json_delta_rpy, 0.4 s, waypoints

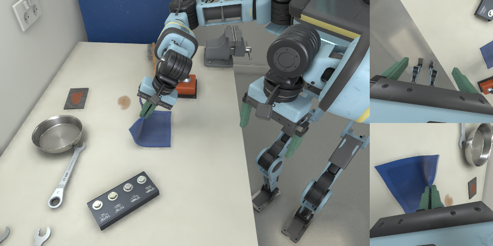R 564 -376 69, 36 -33 -87, 63 -60 49, 4. L 498 7 226, 0 0 -100, 0 -100 0, 110. Camera 909 187 662, -49 -53 -70, -74 67 1

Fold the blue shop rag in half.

{"right": {"position": {"x": -42.1, "y": 40.5, "z": -17.1}, "rotation": {"roll": -7.9, "pitch": -7.5, "yaw": 0.2}, "grip": 0.00}, "left": {"position": {"x": 0.1, "y": -0.1, "z": -0.1}}}
